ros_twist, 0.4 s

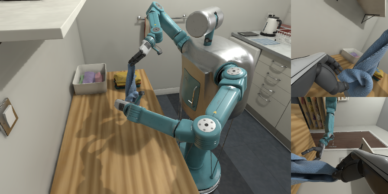R 464 -60 390, 76 2 -65, 23 93 30, 0, tips 19 40 125, 21 54 127, 4 44 125. L 515 35 211, -41 -76 -51, -88 47 1, 38, tips 15 -20 125, 21 -73 126, 4 -72 125. Base. Camera 613 806 772, -21 -80 -56, -97 25 0

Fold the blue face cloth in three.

right_twist: {linear: {x: 0.000, y: 0.000, z: 0.000}, angular: {x: 0.00, y: 0.00, z: 0.00}}
right_gripper: {position: 0.000}
right_thumb: {thumb_x: 0.000, thumb_y: 0.000, thumb_z: 0.000}
right_index: {index_x: 0.000, index_y: 0.000, index_z: 0.000}
right_middle: {middle_x: 0.000, middle_y: 0.000, middle_z: 0.000}
left_twist: {linear: {x: 0.000, y: 0.000, z: 0.000}, angular: {x: 0.00, y: 0.00, z: 0.00}}
left_gripper: {position: 0.047}
left_thumb: {thumb_x: -0.001, thumb_y: -0.007, thumb_z: 0.001}
left_index: {index_x: 0.000, index_y: 0.003, index_z: 0.001}
left_middle: {middle_x: 0.000, middle_y: -0.005, middle_z: 0.000}
cmd_vel: {linear: {x: 0.000, y: 0.000}, angular: {z: 0.000}}
